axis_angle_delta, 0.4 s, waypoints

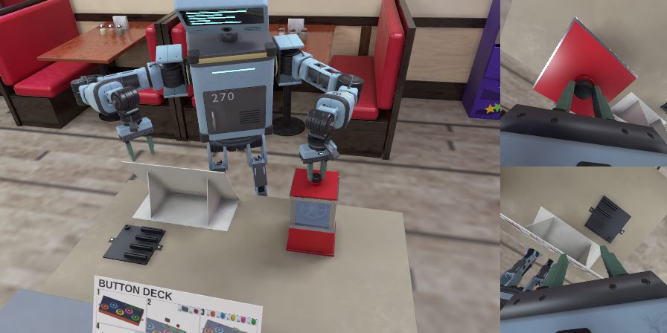R 375 -372 348, 15 8 -99, 41 -91 -1, 60. L 567 213 298, 1 0 -100, 6 -100 0, 33. Base. Camera 1537 -126 1074, -81 10 -58, 15 99 -5

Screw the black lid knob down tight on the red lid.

right position: -0.1 0.0 0.0
left position: -0.2 0.1 0.1; rotation: 0.01 0.00 -1.00 49.7; gripper: 0.0
base: 0.0 0.0 0.0
